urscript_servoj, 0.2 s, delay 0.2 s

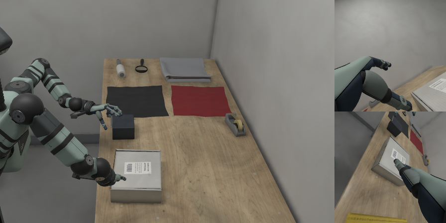R joints 151 8 -19 111 -38 -30 -65, 455 -223 1055, -4 -11 -99, 40 91 -12, 25, tips 47 87 62, 22 120 82, 4 129 85, -14 122 82. L joints 86 88 58 138 -35 15 -99, 460 200 1077, 63 -54 -55, -64 4 -77, 81, tips 12 11 103, 20 -87 105, 5 -90 105, -8 -34 55. Torso joints 771. Base. Camera 511 -1182 2041, 12 83 -55, 99 -10 6
servoj([2.6335, 0.1436, -0.3238, 1.9443, -0.6583, -0.5172, -1.1307]) # right
rq_move(177) # right
set_thumb([0.047, 0.087, 0.062]) # right
set_index([0.022, 0.120, 0.082]) # right
set_middle([0.004, 0.129, 0.085]) # right
set_ring([-0.014, 0.122, 0.082]) # right
servoj([1.5041, 1.5346, 1.0102, 2.4137, -0.6045, 0.2591, -1.7221]) # left
rq_move(0) # left
set_thumb([0.012, 0.011, 0.103]) # left
set_index([0.020, -0.087, 0.105]) # left
set_middle([0.005, -0.090, 0.105]) # left
set_ring([-0.008, -0.034, 0.055]) # left
set_torso([0.771])
set_base([0.000, 0.000, 0.0000])

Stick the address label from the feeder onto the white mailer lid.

halt
